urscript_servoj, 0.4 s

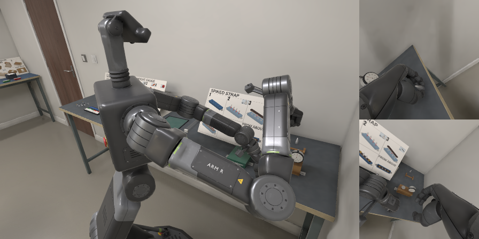R joints 57 49 -30 112 60 -96 26, 481 -257 302, 0 0 -100, 97 26 1, 24, tips 15 28 124, 24 66 126, 7 67 125, -10 40 66, -22 39 60. L joints 67 -10 -94 49 70 -38 2, 495 -204 16, 0 0 -100, -49 87 0, 7, tips 15 -34 124, 24 -55 126, 7 -58 125, -10 -41 59, -21 -41 54. Torso joints 390. Base. Camera -89 -698 699, 34 82 -45, 91 -41 -7
servoj([0.9914, 0.8468, -0.5194, 1.9592, 1.0472, -1.6693, 0.4519]) # right
rq_move(191) # right
set_thumb([0.015, 0.028, 0.124]) # right
set_index([0.024, 0.066, 0.126]) # right
set_middle([0.007, 0.067, 0.125]) # right
set_ring([-0.010, 0.040, 0.066]) # right
set_little([-0.022, 0.039, 0.060]) # right
servoj([1.1617, -0.1757, -1.6358, 0.8570, 1.2298, -0.6668, 0.0372]) # left
rq_move(236) # left
set_thumb([0.015, -0.034, 0.124]) # left
set_index([0.024, -0.055, 0.126]) # left
set_middle([0.007, -0.058, 0.125]) # left
set_ring([-0.010, -0.041, 0.059]) # left
set_little([-0.021, -0.041, 0.054]) # left
set_torso([0.390])
set_base([0.000, 0.000, 0.0000])

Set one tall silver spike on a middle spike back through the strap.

servoj([0.9924, 0.8462, -0.5198, 1.9597, 1.0470, -1.6703, 0.4528]) # right
rq_move(192) # right
set_thumb([0.015, 0.027, 0.124]) # right
set_index([0.024, 0.067, 0.126]) # right
set_little([-0.022, 0.040, 0.059]) # right
servoj([1.2457, -0.1015, -1.6366, 1.0371, 1.1566, -0.7419, 0.2285]) # left
rq_move(255) # left
set_thumb([0.015, -0.040, 0.123]) # left
set_index([0.023, -0.052, 0.124]) # left
set_middle([0.006, -0.055, 0.124]) # left
set_little([-0.021, -0.041, 0.053]) # left
